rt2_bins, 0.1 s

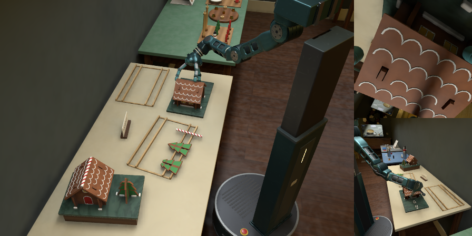R 529 132 118, -44 59 -68, -80 -60 0, 138, tips 0 -77 153, 67 39 153, -67 39 153. Base. Camera -675 1157 1284, 58 -45 -68, -61 -79 0

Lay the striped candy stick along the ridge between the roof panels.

0 131 125 132 128 127 128 19 128 129 128 127 128 128 128 128 128 128 128 128
